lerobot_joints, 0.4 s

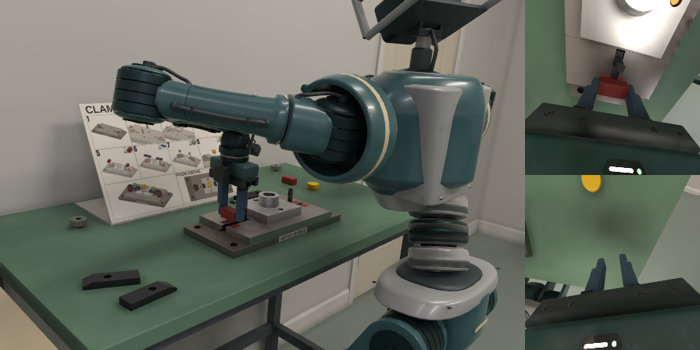R joints 110 83 -104 120 -85 93 10, 359 -371 129, 0 0 -100, 45 -89 0, 26. L joints 102 50 -111 129 -91 77 -12, 341 174 64, 0 0 -100, -100 0 0, 46. Torso joints 379. Base. Camera -401 874 431, 66 -71 -26, -72 -69 7
{"right_j1.pos": 109.7, "right_j2.pos": 82.8, "right_j3.pos": -104.5, "right_j4.pos": 119.6, "right_j5.pos": -85.4, "right_j6.pos": 93.1, "right_j7.pos": 9.6, "right_grip.pos": 23, "left_j1.pos": 102.3, "left_j2.pos": 49.9, "left_j3.pos": -110.6, "left_j4.pos": 129.2, "left_j5.pos": -91.0, "left_j6.pos": 76.6, "left_j7.pos": -11.8, "left_grip.pos": 41, "t1.pos": 379.1, "forward.pos": 0.0, "left.pos": 0.0, "turn_left.pos": 0.0}

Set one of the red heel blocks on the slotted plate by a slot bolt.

{"right_j1.pos": 109.7, "right_j2.pos": 82.8, "right_j3.pos": -104.4, "right_j4.pos": 119.6, "right_j5.pos": -85.4, "right_j6.pos": 93.1, "right_j7.pos": 9.6, "right_grip.pos": 23, "left_j1.pos": 101.7, "left_j2.pos": 49.8, "left_j3.pos": -111.0, "left_j4.pos": 129.1, "left_j5.pos": -91.8, "left_j6.pos": 76.1, "left_j7.pos": -12.1, "left_grip.pos": 31, "t1.pos": 379.1, "forward.pos": 0.0, "left.pos": 0.0, "turn_left.pos": 0.0}
